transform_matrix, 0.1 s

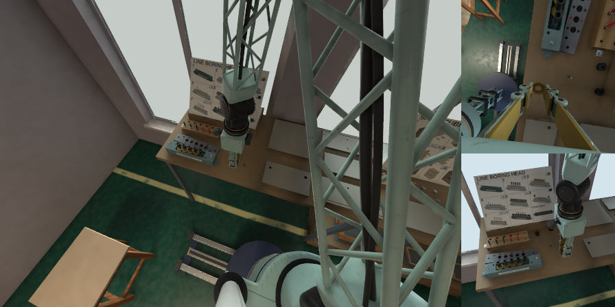R 430 345 103, 0 -1 -100, 100 3 0, 30. Base. Camera 47 233 781, 51 18 -84, 33 -94 0
matrix: -0.033 0.999 0.001 0.430 0.999 0.033 -0.005 0.345 -0.005 0.001 -1.000 0.103; gripper: 0.030
base: 0.000 0.000 0.000

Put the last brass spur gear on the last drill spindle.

matrix: -0.007 1.000 -0.002 0.433 1.000 0.007 0.003 0.395 0.003 -0.002 -1.000 0.113; gripper: 0.000
